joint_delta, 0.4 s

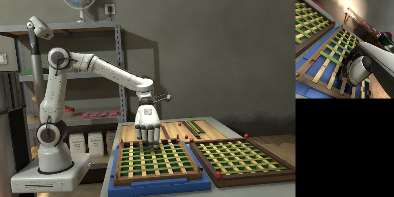R joints -6 6 112 -63 79 87, 556 -80 805, 2 1 -100, 10 -100 -1, 0, tips 25 51 154, 26 81 157, 9 64 89, -14 61 80, -31 60 72. Torso joints 291. Base. Camera 593 -1077 1171, -6 99 -14, 100 5 -6

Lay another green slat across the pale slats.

R500501500500500500503t500497500i500502500m500500500r500500500l501500500 B500500500
